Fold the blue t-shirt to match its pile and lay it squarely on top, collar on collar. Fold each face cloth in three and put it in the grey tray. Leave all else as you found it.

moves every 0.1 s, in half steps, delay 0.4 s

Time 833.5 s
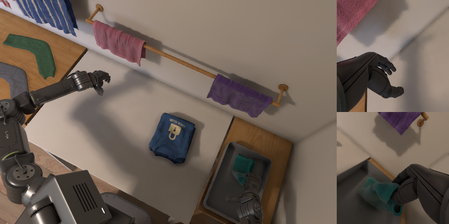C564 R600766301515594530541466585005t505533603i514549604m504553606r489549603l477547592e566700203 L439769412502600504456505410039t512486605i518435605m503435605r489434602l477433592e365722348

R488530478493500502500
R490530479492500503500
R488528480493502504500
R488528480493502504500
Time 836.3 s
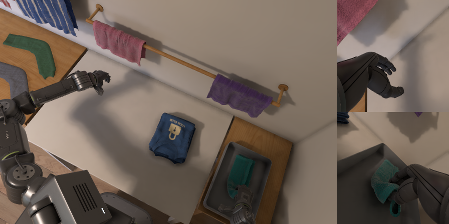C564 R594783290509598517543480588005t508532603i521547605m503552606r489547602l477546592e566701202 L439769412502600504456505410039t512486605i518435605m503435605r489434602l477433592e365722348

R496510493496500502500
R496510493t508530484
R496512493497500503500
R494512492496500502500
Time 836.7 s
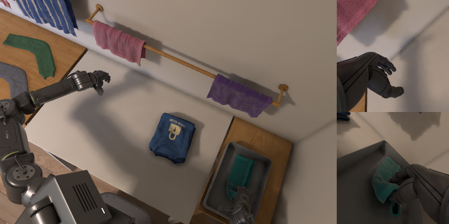C564 R594785289508598516544482588005t508532603i521547605m503552606r489547602l477546592e566701203 L439769412502600504456505410039t512486605i518435605m503435605r489434602l477433592e365722348

R494512492
R496512493496500502500
R497512494
R497512494496500502500
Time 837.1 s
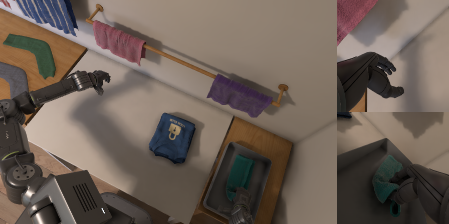C564 R593787287507599513544485589005t508532603i521547605m503552606r489547602l477546592e566702203 L439769412502600504456505410039t512486605i518435605m503435605r489434602l477433592e365722348

R494512494
R494510494496500502500
hold
hold
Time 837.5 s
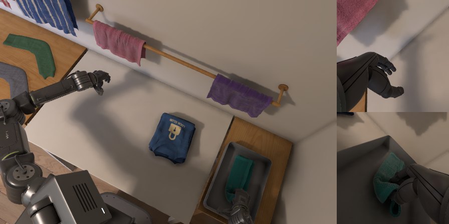C564 R593789286506599511544487589005t508532603i521547605m503552606r489546602l477546592e566702204 L439769412502600504456505410039t512486605i518435605m503435605r489434602l477433592e365722348

hold
Ri496486494
R500500497496500502500t508527487i496488495m501490496r501497499l500501500
R498500496492500506500t506514495i498495498m500494498r500501499l500504500
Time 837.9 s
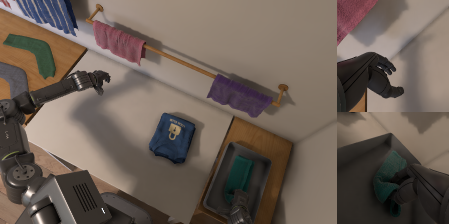C564 R592792286505599509544490589005t508532603i521547605m503552605r489546602l477546592e567703204 L439769412502600504456505410039t512486605i518435605m503435605r489434602l477433592e365722348

R498500496487500507500t505495500i500506500m500503499r500507500l500508500
R497498497486500509500t505496501i500504501m500499500r500505500l500504499
R497498497486500509500t505490501i499509501m500505500r500510500l500508500
R496498496486500509500t504494500i500505500m500502500r500504500l500505500
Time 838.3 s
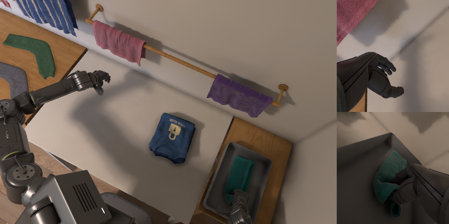C564 R592792285505600508544490589005t507532603i518547605m503552605r490546602l477546592e567703204 L439769412502600504456505410039t512486605i518435605m503435605r489434602l477433592e365722348

R496498496486500506500t503489500i500509500m500508500r500507500l500508500
R496498499487500505500t500498500i500501500m500502500r500501500l500503500
R497498497489500506500t499495500i500505500m500506500r500506500l500507500
R497498497489500506500t499499500i500502500m500503500r500503500l500505500
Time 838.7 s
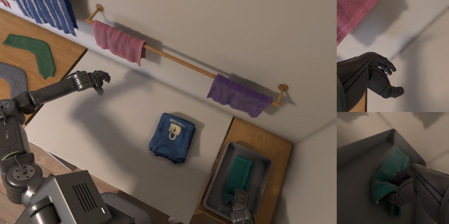C564 R592792285500600501544499590015t512526604i518553606m503554605r490553602l477553592e567703205 L439769412502600504456505410039t512486605i518435605m503435605r489434602l477433592e365722348

R497496497487500507500t499493500i500508500m500509500r500508500l500509500
R497498497486500506500t499498500i500502500m500504500r500502500l500502500
R498498496487500507500t499494500i500507500m500509500r500506500l500506500
R497498494489500506500t500490500i500512500m501513500r500510500l501507500
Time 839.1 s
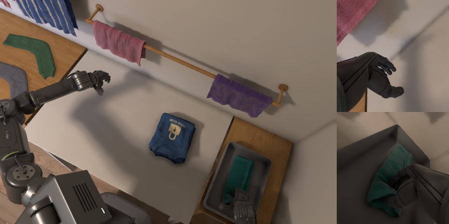C564 R591792284497600494544507589027t514519604i518559605m503559605r489558602l477559592e568704206 L439769412502600504456505410039t512486605i518435605m503435605r489434602l477433592e365722348

R496496493489500506500i500513499m501514499r500510500
R494494492489500506500i500511499m501511499
R494492492489498506500l500503499
R494490492490500504500
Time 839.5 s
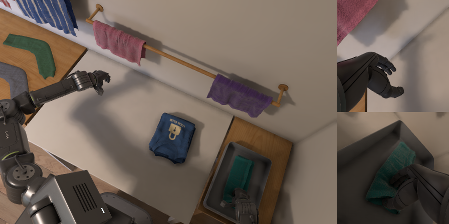C564 R591791283492599485544517588039t513514604i518565605m503566605r489565602l477567592e568705208 L439769412502600504456505410039t512486605i518435605m503435605r489434602l477433592e365722348

R494482492i500501500m500501501
R496474490i500498500m500499501
R496462490501500499500i500496500m499496501
R496454493504500498500i500495501m499494501
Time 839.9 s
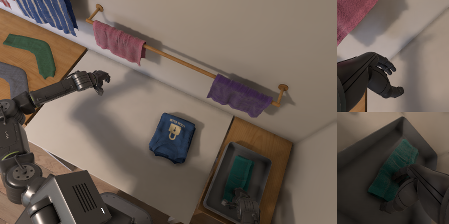C564 R590790282489597479543524587062t513505605i518579605m504580604r489575602l478574592e568705208 L439769412502600504456505410039t512486605i518435605m503435605r489434602l477433592e365722348

R497446494504500498500m500495500
R496444496504500498500
R497442497506500497500
R496444499507500496500t500499500m500501500r500501500
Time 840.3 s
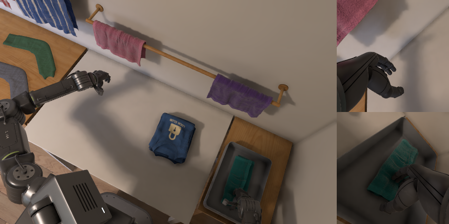C564 R590788281488596476543527586063t513504604i518579605m504580605r489575602l477576591e568703207 L439769412502600504456505410039t512486605i518435605m503435605r489434602l477433592e365722348

R494444503510500496500i500501500m500501500
R494442506510500496500r500501500l500501500
R493440510510500496500
R493440513508500497500t500499500m500501500r500501500l500501500
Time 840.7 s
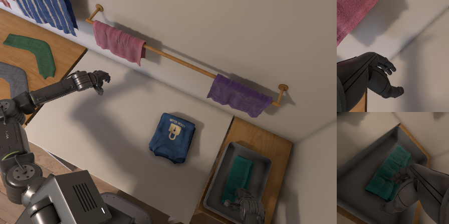C564 R590777280489597479543524587058t513504604i518574606m504575605r489575602l477576591e566699203 L439769412502600504456505410039t512486605i518435605m503435605r489434602l477433592e365722348

R492440514508500497500
R492436517510500496500t500499500i500501500r500501500l500501500
R490434519510500496500
R490436519510500496500e496502493
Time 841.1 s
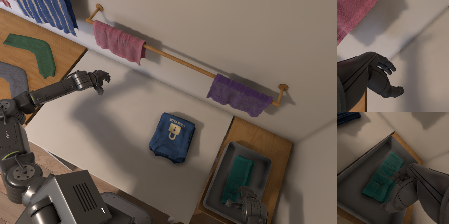C564 R589769281492598484544518588059t513504604i518575606m504575605r489576602l477577591e564695199 L439769412502600504456505410039t512486605i518435605m503435605r489434602l477433592e365722348

R493454513
hold
hold
hold
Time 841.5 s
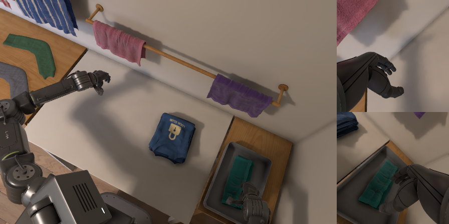C564 R588757285495599490544511589061t513503605i518576606m504576605r489577602l477578591e562693197 L439769412502600504456505410039t512486605i518435605m503435605r489434602l477433592e365722348

hold
R495490511508498491500 L507486487506506494500t500501500i500498500m500499500r500499500l500499500
R492478523517496483500 L515470476511512488500t500502500m500498500r500498500l500498500
R489470531524494478500 L523460467517516486500
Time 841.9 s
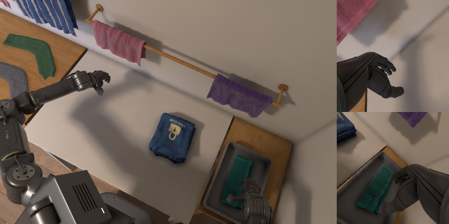C564 R587751286496600493544508589061t513503605i518576606m504576605r489577602l477577591e562693196 L439769412502600504456505410039t512486605i518435605m503435605r489434602l477433592e365722348

R489470531525494477500 L523458464517518486500t500502500i500498500m500498500r500498500l500498499
R489472531528494477500 L526460464515518484500t500502500
R491472533528494477500 L528460465515518484500t500502500i500498500m500498500r500498500l500498500
R491472533528494477500 L528462465517518483500t500502500
R489472531526494475500 L528462465517518483500t500502500i500498500m500498500r500498500l500498500
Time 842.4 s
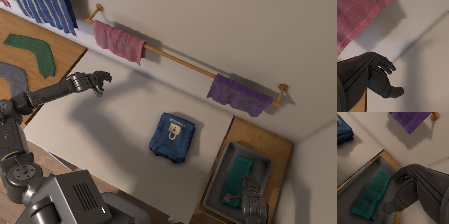C564 R587749290504600500543498590061t513503605i518576606m504576605r489577602l477577591e561693196 L442765410507599509452512413042t512488605i518433605m503433605r489433602l477431592e362721346

R491474530526494475500 L530462465517518483500
R489476529525492477500 L532464464515518484500t500502500i500498500m500498500r500498500l500498500
R492476528526492478500 L532466464515518484500
R492478528526494478500 L532466467515518484500t501503500i500498500m500498500r500498500l501498500
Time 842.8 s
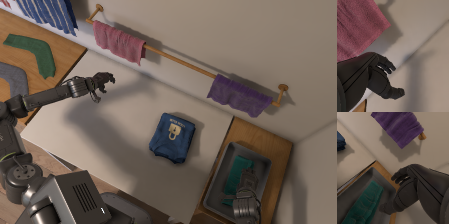C564 R586744296516598514539481590061t513503605i518576606m504576605r489577602l477577591e561693195 L446759405516597517445523419046t512490605i518432605m503431605r489431602l476429592e358720344

R493478527528494477500 L533468468515518484500
R492480526526494475500 L535470467515518484500t500502500i500498500m500498500r501498500l500499500
R492482526526494475500 L536472465515518484500l500499500
R493484524526494475500 L538472467517518483500t500502500i499498500m500498500r500498500l500499500
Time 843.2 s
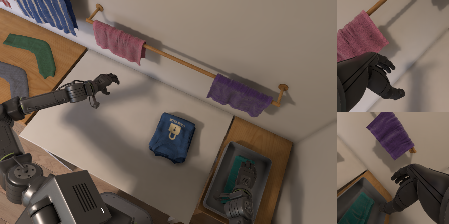C564 R585740302528591530531462587061t513503605i518576606m504576605r489577602l477577591e561694194 L452752399528593524440536429050t512492605i518430605m503429605r489429602l476427592e356720342

R495484523526494475500 L538474467517518483500
R495486523526494475500 L538476470518518484500t500502500i500498500m500498500r500498500l500498499
R496488521526494475500 L539478471517518486500
R496490518525494477500 L539482471515518484500e513516504
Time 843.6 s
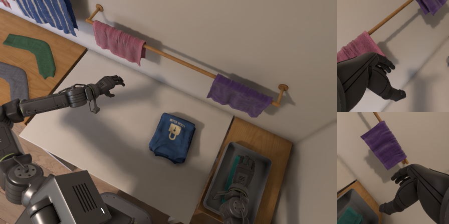C564 R584736308540579547520443580061t513503605i518576606m504576605r489577602l477577591e561698195 L459746393540587530437550441054t513494605i518427605m503427605r490427602l477425592e356721342

R496494513518494484500 L528488480e511500508
L514494488506506494500e500482508
R497498500 Le499472510
R499496501504500496500 L504496493503504497500t500502500i500498500m500499500r500499500l499496499e502474510
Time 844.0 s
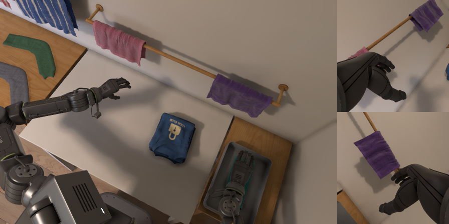C564 R584733312547566558510431571061t513503605i518576606m504576605r489577602l477577591e563701197 L466742388550580533436560452058t513496605i518426605m503425605r490425602l477424591e357725342

R499496507511498488500 L518492487507508493500
R499496513518494481500 L534490480515512490500i500499500m500499500r500499500
R499498516518488478500 L545488474524510490500
R499498516515486478500 L547488471531506491500
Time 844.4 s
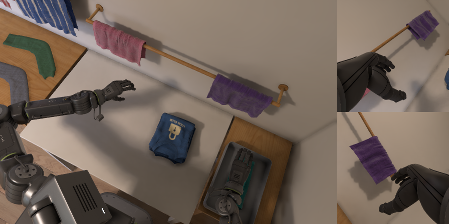C564 R584732314551556565502423564061t513503605i518576606m504576605r489577602l477577591e564702199 L471740385557575534437566460059t513496605i518425605m503425605r490424602l477426592e358723343

R499498516515484478500 L547488471534504494500
R499498516512484479500 L547488471535502495500
R500498514512484479500 L549490469535502495500
R500498514512484479500 L552490469535502492500
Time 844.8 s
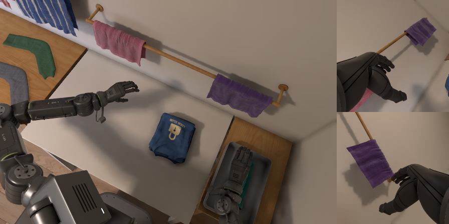C564 R584731316553548570495419559061t513503605i518576606m504576605r489577602l477577591e565703201 L475739383561571535438571466061t512498605i518424605m503424605r490424602l477422591e361725344

R500498514512484479500 L552490469535502492500
R500498514512484479500 L552492469537502494500
R500498514512484479500 L553492468535502495500e554546493
R500498514512484479500 L554492466535504495500e558544492
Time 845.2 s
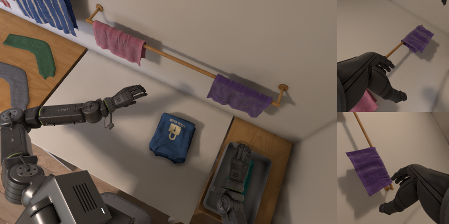C564 R584731320551533579477416550061t513503605i518576606m504576605r489577602l477577591e567704205 L485736378565559548440578485062t512498605i518424605m503424605r490423602l476422591e368734344

R500500514512484479500 L556492468534504494500e558544489
R500500514514484477500 L556494468535504495500
R500498514514484477500 L556494468537502494500
R500498511512484479500 L556494468537502494500
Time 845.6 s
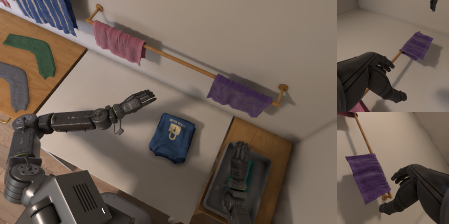C564 R584730322548522585464417542061t513503605i518576606m504576605r489577602l477577591e569706209 L493735374567547558442582501062t513498605i518424605m503424605r490423602l476422591e377744343

R500498511511484477500 L556494468535502492500
R500498511511484477500 L559494468534504494500
R500498511512484479500 L559494468534504494500e574548455
R500498511512484479500 L560496466535502495500e579550440
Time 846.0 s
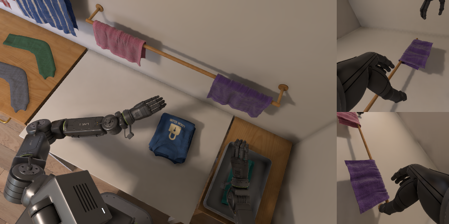C564 R585730325540508591448420530061t513503605i518576606m504576605r489577602l477577591e571707214 L505733368570529565445581522062t513498605i518424605m503424605r490423602l476422591e387752341

R502500510512484479500 L562498468535502495500e566520475
R502500510512484479500e508504547 L562498468535502495500e555484514
R502500510512486479500 L562498465535502495500e546456547
R502498510512486479500 L562496465537504494500e551450548
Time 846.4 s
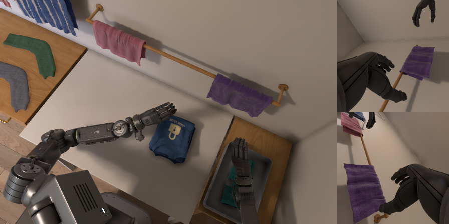C564 R585730328531496595435426518061t513503605i518576606m504576605r489577602l477577591e572709220 L515732363572512568449576540062t513498605i518424605m503424605r490423602l476422591e399761334

R503498508512484479500 L562498465537504494500
R502498507514484477500e501518542 L564498465537504494500
R500498508514484477500e496540533 L564500465535504495500
R500500506510486481500e492552517 L555500469531502497500
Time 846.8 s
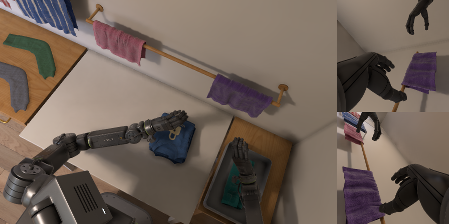C564 R585730329521486597425434506061t513503605i518576606m504576605r489577602l477577591e573710227 L527731357573496569452568555062t513498605i518424605m503424605r490423602l476422591e410761333

R501500501505492489500 L532500481
hold
hold
hold
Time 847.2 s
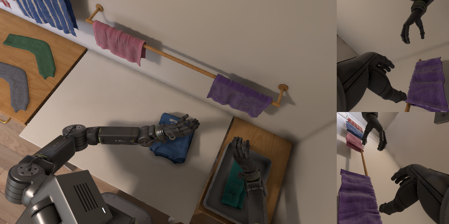C564 R586729331508476597417445494061t513503605i518576606m504576605r489577602l477577591e573713234 L539731352573478565455556570062t513498605i518424605m503424605r490423602l476422591e420753339

hold
hold
hold
L494498500
